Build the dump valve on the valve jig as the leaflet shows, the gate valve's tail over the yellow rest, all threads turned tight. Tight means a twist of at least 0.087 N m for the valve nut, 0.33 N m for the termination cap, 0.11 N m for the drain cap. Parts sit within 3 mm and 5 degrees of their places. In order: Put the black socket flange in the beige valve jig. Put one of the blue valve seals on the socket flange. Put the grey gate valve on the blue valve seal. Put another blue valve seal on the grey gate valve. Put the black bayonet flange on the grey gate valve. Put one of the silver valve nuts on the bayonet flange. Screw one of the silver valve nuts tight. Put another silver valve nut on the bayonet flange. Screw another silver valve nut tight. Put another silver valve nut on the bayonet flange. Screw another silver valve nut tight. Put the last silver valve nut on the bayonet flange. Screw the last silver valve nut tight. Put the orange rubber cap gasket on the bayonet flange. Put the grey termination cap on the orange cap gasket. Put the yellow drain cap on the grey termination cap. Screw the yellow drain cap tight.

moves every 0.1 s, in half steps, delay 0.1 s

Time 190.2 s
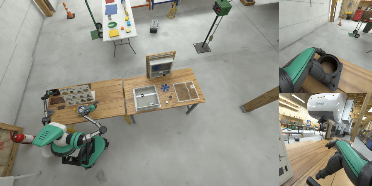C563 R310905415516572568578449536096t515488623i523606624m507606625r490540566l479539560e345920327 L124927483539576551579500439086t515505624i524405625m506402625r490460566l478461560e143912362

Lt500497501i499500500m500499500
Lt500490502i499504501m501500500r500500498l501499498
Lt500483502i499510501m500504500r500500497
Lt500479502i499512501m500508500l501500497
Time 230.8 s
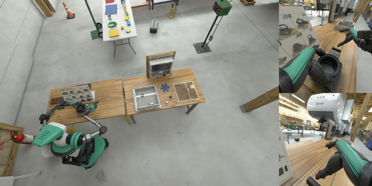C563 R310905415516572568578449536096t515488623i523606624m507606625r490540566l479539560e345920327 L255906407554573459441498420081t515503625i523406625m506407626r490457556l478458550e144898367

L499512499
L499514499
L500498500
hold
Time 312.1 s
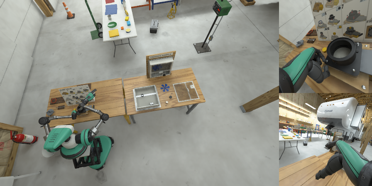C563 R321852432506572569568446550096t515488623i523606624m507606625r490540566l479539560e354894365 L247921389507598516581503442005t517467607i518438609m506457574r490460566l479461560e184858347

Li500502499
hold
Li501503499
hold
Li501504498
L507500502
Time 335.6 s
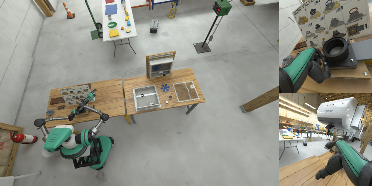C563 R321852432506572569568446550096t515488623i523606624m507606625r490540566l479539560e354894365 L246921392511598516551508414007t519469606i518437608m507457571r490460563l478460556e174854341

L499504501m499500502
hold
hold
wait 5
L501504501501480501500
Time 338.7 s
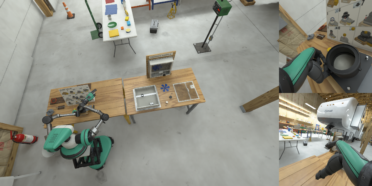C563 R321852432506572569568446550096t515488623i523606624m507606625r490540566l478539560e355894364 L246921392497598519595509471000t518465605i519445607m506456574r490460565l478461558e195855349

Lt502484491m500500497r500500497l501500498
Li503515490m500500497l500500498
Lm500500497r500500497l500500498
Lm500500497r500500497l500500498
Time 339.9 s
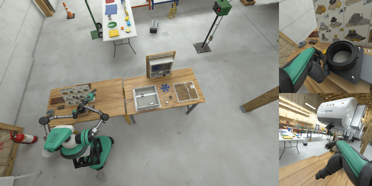C563 R321852432506572569568446550096t515488623i523606624m507606625r490540566l479539560e354894365 L246921392503598520582509444000t519464606i519446607m506456563r490459557l479460552e187852346

L500506500499536499500
L500506500499536499500r500498499l500499500
L500506500499536501500e464498482
L501506499499536501500
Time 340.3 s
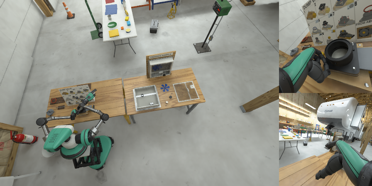C563 R321852432506572569568446550096t515488623i523606624m507606625r490540566l479539560e354894365 L246921392508598519566509426000t521465606i519445607m506455563r490458556l478459551e180853343

L501506499500528500500
hold
hold
L501506499499502501500
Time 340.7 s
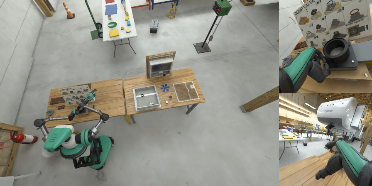C563 R321852432506572569568446550096t515488623i523606624m507606625r490540566l479539560e354894365 L246921393511598517552509415000t522465606i519445608m506455563r490457556l478458551e175853340

Lt496484490
hold
hold
L500500500500500500500
hold
Lt496484490i504517488
hold
hold
L500500500500500500500
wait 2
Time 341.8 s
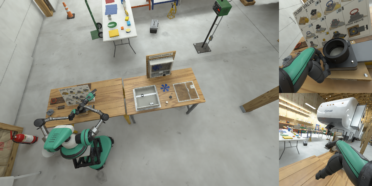C563 R321852432506572569568446550096t515488623i523606624m507606625r490540566l479539560e354894365 L246921393511598517552509415000t521465606i519445608m506455563r490457556l478458551e175853340

hold
Lt497490494i502511493
L500504497500502500500t499498499i500502499
L500508497t500501500i499499500
Lt501503500i497496500m500500501r500501501l500500501
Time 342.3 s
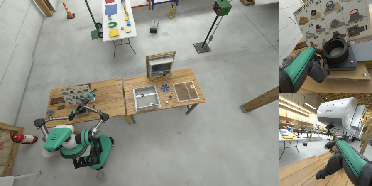C563 R322852432506572569568446550096t515488623i523606624m507606625r490540566l479539560e354894365 L247921393511598518552509415000t520463606i521446608m506455563r490456556l478458551e175853340

Lt501505501i499494500m500500502l500501501
Lt499506501i499493500m500501504r500502504l501501503
Lt497506502m500501507r500501505l501502505
Lt496505502m500501507r500501505l501502505
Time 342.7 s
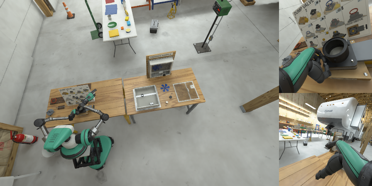C563 R321852432506572569568446550096t515488623i523606624m507606625r490540566l479539560e354894365 L246921392511598517551509415006t521468605i518439608m506456566r490458558l478459553e175853340

Lt497502501m500500506r500501505l501501504
Lm500500505r500501505l501501504
Lt500499500i500502499m500500503
Lt500496499i500504498m500500499r500500501l501500500
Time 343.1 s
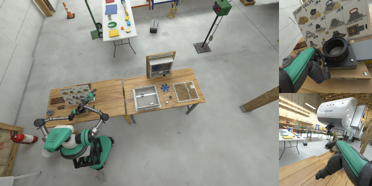C563 R321852432506572569568446550096t515488623i523606624m507606625r490540566l479539560e354894365 L246921392511598517551509415009t517471606i518437608m506457574r490460565l479461559e175853340

Lt501494498i501506497m500500497r500500497l500500497
Li501505498m500500497l501500497
Lt500499501i499497502m500500502r500500501l500500501
hold
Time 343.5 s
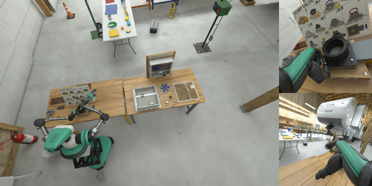C563 R321852432506572569568446550096t515488623i523606624m507606625r490540566l479539560e354894365 L246921392511598517551509415004t518468605i519442606m506457571r490460563l479461557e175853340

hold
hold
hold
hold
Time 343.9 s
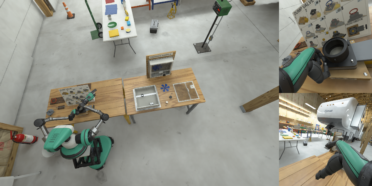C563 R321852432506572569568446550096t515488623i523606624m507606625r490540566l479539560e354894365 L246921392511598517551509415006t518468605i518437608m506457574r490460566l479461559e175853340

L499504501500498500500t500501501
L500502500500480500500
L500502500499458501500t500501502
L500502500499432501500e573498533
L503502500500414503500t500500501
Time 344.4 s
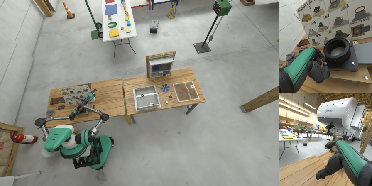C563 R321852432506572569568446550096t515488623i523606624m507606625r490540566l479539560e354894365 L246921392509598518563509423006t518469606i518437608m506457574r490460566l479461559e179853342

L504502499500420503500
L503502500501440501500
L500504500501466501500
hold
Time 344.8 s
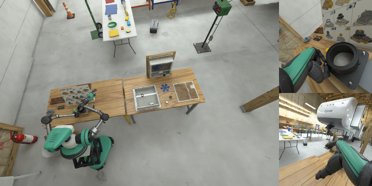C563 R322852433506572569568446550096t515488623i523606624m507606625r490540566l479539560e354894365 L246921392499598519593508465006t517468606i518437608m506457574r490460566l479461559e193855349

Lt500501501
hold
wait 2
L499502501500498500500t500496501i501505500
Li501506500
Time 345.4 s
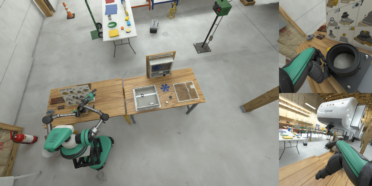C563 R321852432506572569568446550096t515488623i523606624m507606625r490540566l479539560e354894365 L246921392497598519595509470006t518468606i518437608m506457574r490460566l479461559e195855349

hold
L499502501i501506500
Lt499503500i500506499
Li500503499
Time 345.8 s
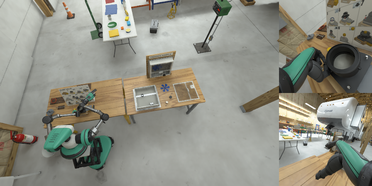C563 R322852432506572569568446550096t515488623i523606624m507606625r490540566l479539560e354894365 L246921392497598519595509471000t518465606i519444609m506457574r490460566l479461559e195855349

Lt500496498i501506496m500500499r500500499l500500499
Lt501491497i502507495m500500497r500500497l500500498
Lt501490497i502508495l501500497
Lm500500497r500500497
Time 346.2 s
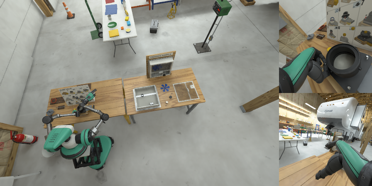C563 R321852432506572569568446550096t515488623i523606624m507606625r490540566l479539560e354894365 L246921392497598519595508471000t517465605i519447607m506457573r490460565l479461559e195856349

Lt501491496i500510494m500500497r500500497l501500497
Lt501490496m500500497
Li499510493m500500497r500500497l500499498
Lt502489495i500512492m500500497r499499498
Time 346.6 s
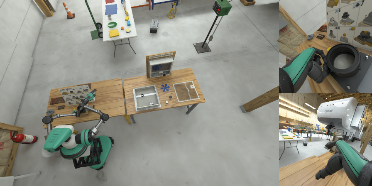C563 R322852432506572569568446550096t515488623i523606624m507606625r490540566l479539560e354894365 L246921392496598519595509471000t517463605i521447608m506457569r491460561l479461555e195855349

L497502500499506499500t503488495l500499499
L497500500499518499500i502513491m500499498r499499499l500499499e486488491
L499500501499530499500t502488495i502513491r500499498l500499498
L497502503499534499500t502487494i503514490m500499499
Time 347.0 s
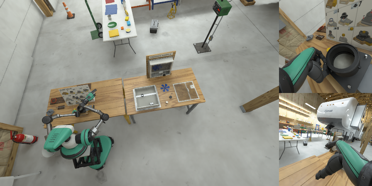C563 R322852433506572569568446550096t515488623i523606624m507606625r490540566l479539560e354894365 L246921392497598519594509466000t517462604i520447609m506456566r490459559l478460554e194855349

L497502503499534499500i503515489m500500499r500499498
L497502503500534500500t502485493m500500499
L499502501500534500500
L499502501500534500500t502483490i504517488m500499499r500499499l500499499
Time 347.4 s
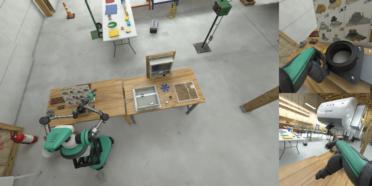C563 R321852432506572569568446550096t515488623i523606624m507606625r490540566l479539560e354894365 L246921392502598519583509444000t518463606i519448608m507456564r490458557l478459552e188853346

L499502501499536499500
L499502501499536499500e462494481
L499504501501536499500
L500504503501534499500
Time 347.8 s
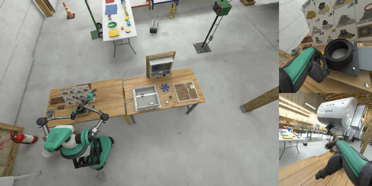C563 R321852432506572569568446550096t515488623i523606624m507606625r490540566l479539560e354894365 L246921393507598517564508424000t518463606i519448609m507455563r490457556l477458551e179852342

L500504503500528500500
L501504501500516500500
Lt502482489
L501504501500502500500
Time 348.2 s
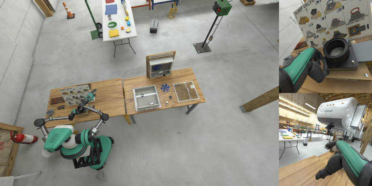C563 R321852432506572569568446550096t515488623i523606624m507606625r490540566l479539560e354894365 L246921393510598516552509415000t518463606i519448609m507455563r490457556l477458551e175853340

hold
hold
hold
hold
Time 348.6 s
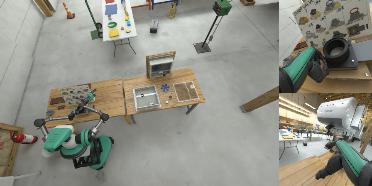C563 R321852432506572569568446550096t515488623i523606624m507606625r490540566l479539560e354894365 L246921393510598516552509415000t517463606i519448609m507455563r490457556l477458551e175853340

L500500500500500500500
hold
hold
L501500501m500500499
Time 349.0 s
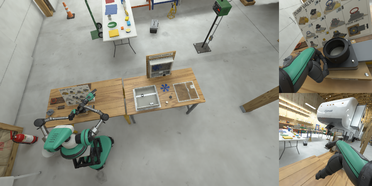C563 R321852433506572569568446550096t515488623i523606624m507606625r490540566l479539560e354894365 L246921393510598516552509415000t517462606i519448609m507455563r490457556l477458551e175853340

Lt502488493i503512492
L501502501t500497498i500503498m500500501
L503504503t500501500i500499500m500500501
Lt500502500i500498500
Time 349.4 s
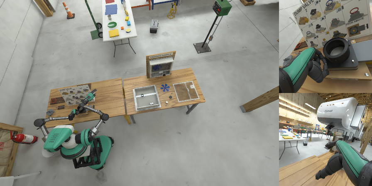C563 R321852432506572569568446550096t515488623i523606624m507606625r490540566l479539560e354894365 L246921393510598516552509415000t516463606i519448609m507455563r490457556l477458551e175853340

Lt500503500
Lt500504500i499495500m500500501r500501501l500500501
Lt500508502i498489500m500501504r500502504l501502503
L500502500t501507502i499490499m499500506r500501505l501501504
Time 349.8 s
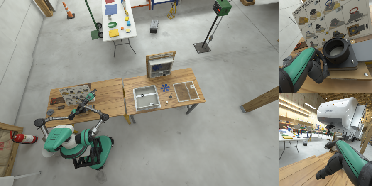C563 R321852432506572569568446550096t515488623i523606624m507606625r490540566l479539560e354894365 L246921393510598516551509415001t517466606i518444609m507455564r490457557l477458552e175853340

Lt501504501i500495499m499500506r500501505l501501504
Lm499500506r500501505l501501504
Li500501500m500501505r500501505l501501504
Lt500499500l501501503
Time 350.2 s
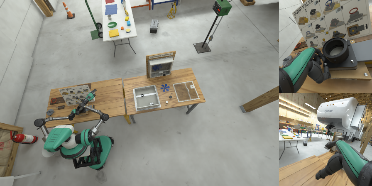C563 R321852432506572569568446550096t515488623i523606624m507606625r490540566l479539560e354894365 L246921393510598516551509415009t518471606i518437608m506456572r490460564l479460558e175853340

Lt500498500
Lt500498501m500500501
Lt500498501
hold
Lt500500501
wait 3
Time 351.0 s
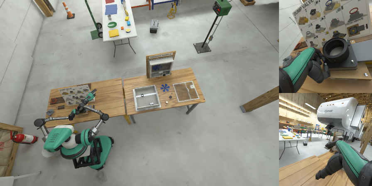C563 R321852432506572569568446550096t515488623i523606624m507606625r490540566l479539560e354894365 L246921393510598516552509415006t518468606i518437608m506456574r490460566l479461559e175853340

L500502500500498500500t499501501
L500502500500480500500
L500502500500458500500
L501504499501432499500e569498531
L503504497503414500500
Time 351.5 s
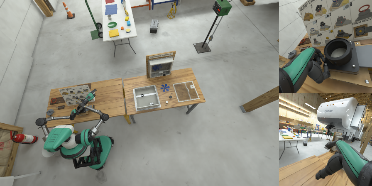C563 R321852432506572569568446550096t515488623i523606624m507606625r490540566l479539560e354894365 L246921393507598518568508427007t517469606i518437608m506456574r490460566l479461559e179853343

L503504497501420501500
L503504497500440503500t501500501
L500504500500468500500
L499504501500488500500
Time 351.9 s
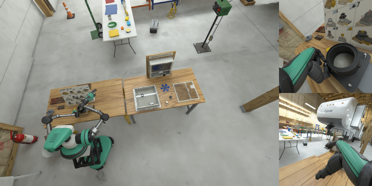C563 R322852432506572569568446550096t515488623i523606624m507606625r490540566l479539560e354894365 L246921392498598520595508469006t517468606i518437608m506456574r490460566l479461559e194856349

hold
Lt500501501
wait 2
Lt500496501i501505500
L499504499499500501500
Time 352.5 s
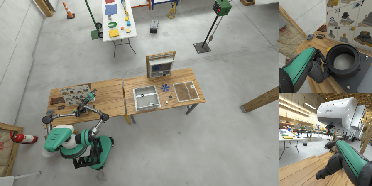C563 R322852432506572569568446550096t515488623i523606624m507606625r490540566l479539560e354894365 L246921392498598519595508471005t518468606i518438608m506456574r490460566l479461559e195856349

Li500505500
L499504501i500505500
Lt499504501i500505500
Li501505500
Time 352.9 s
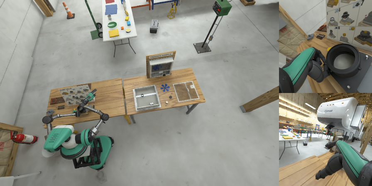C563 R322852432506572569568446550096t515488623i523606624m507606625r490540566l479539560e354894365 L246921392497598519595508471000t518465606i519443608m506456574r490460566l479461559e195856349

Lt500499499i501503498
Lt501490496i502508494m500500497r500500498l500500498
Lt502484493i503513490r500500497
Lt502483492i503515490m500500497l501500497
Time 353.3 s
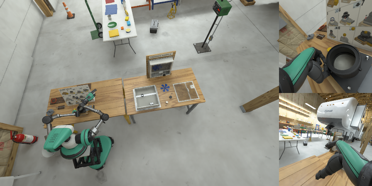C563 R321852432506572569568446550096t515488623i523606624m507606625r490540566l479539560e354894365 L246921392497598519595508471000t518465605i520445607m506456573r490460565l479461558e195856349

Lm500500497r500500497
Lm500500497r500500497l501499498
Lm500500497l500500498
Lm500500497r500500497l500500498
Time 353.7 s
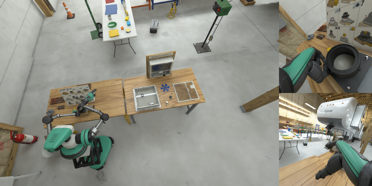C563 R321852432506572569568446550096t515488623i523606624m507606625r490540566l479539560e354894365 L246921392497598519595508471000t517464605i519445607m507456569r490460561l479460555e195856349

L500506500500502500500
L501506499499514501500m500500497r500500497l500499498
L501506499499526501500e480490491
L500508500500534500500t502485491m500500497r500499498l500499498
L500508500500536500500
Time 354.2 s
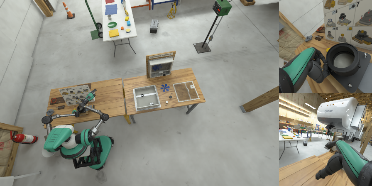C563 R321852432506572569568446550096t515488623i523606624m507606625r490540566l479539560e354894365 L246921392499598519591509460000t518464605i519445608m507456565r491460558l479460553e192854348

L500508500499536499500
L500508500497534500500m500499499r499499499l500499499
L501508501499534501500
L501508501500534500500e471496487
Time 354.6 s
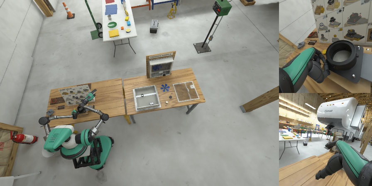C563 R321852432506572569568446550096t515488623i523606624m507606625r490540566l479539560e354894365 L246921392503598519580509441000t519464605i519445607m507456564r490459557l479459552e186854346

L501508501499536499500r500499499e468496484
L501508501497536500500
L503508500499536501500
L503508500500534500500
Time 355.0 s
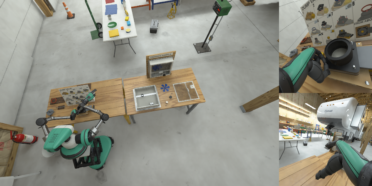C563 R321852432506572569568446550096t515488623i523606624m507606625r490540566l479539560e354894365 L246921392508598518561509422000t520464605i519445607m507455563r490458556l478458551e178853342

L503508500500522500500
hold
hold
Lt497485491i504516489r500499500
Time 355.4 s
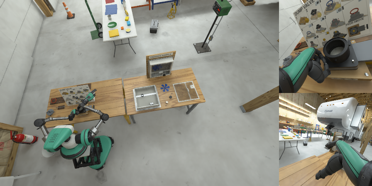C563 R321852432506572569568446550096t515488623i523606624m507606625r490540566l479539560e354894365 L246921392510598517552510415000t521464605i519445608m507455563r490457556l478458551e175854340

hold
L501500501500500500500
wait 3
L500500500500500500500
hold
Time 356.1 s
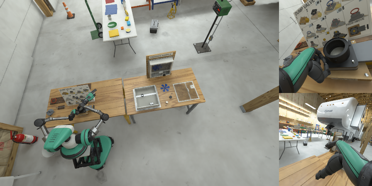C563 R321852432506572569568446550096t515488623i523606624m507606625r490540566l479539560e354894365 L246921392510598517552510415000t521464606i519445608m507455563r490457556l478458551e175854340

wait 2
Lt498488493i503514491
L501504499500504500500t498495498i501506497
L503508500t500501500i500499500
L503508500497504500500
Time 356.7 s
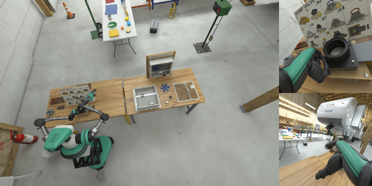C563 R321852432506572569568446550096t515488623i523606624m507606625r490540566l479539560e354894365 L246921392510598517552510415000t521464606i519445608m507455563r490457556l478458551e175854340

Lt500503501i499497500m500500501
Lt499505501i499494500m500501502r500501502l500501502
Lt498506502i499493500m500501505r500502504l500501504
Lm500501507r500503506l500501504
